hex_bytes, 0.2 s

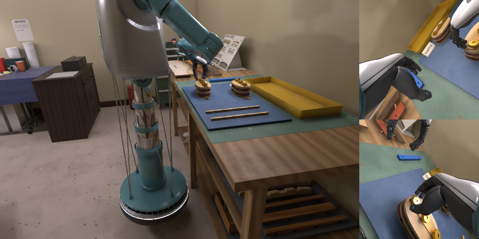R 107 309 1267, 1 100 -1, 87 0 49, 30, tips 15 24 124, 21 70 126, 4 69 125. L 124 266 1445, 0 100 0, -98 0 18, 63, tips 15 -7 124, 22 -86 126, 4 -85 126. Base. Camera 1266, -2 41 91, 100 5 0

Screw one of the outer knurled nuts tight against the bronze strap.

7A57D96B37FF8016EFAE4800800800800800800800800800800800800800800800568800800800800800800800800800800800800
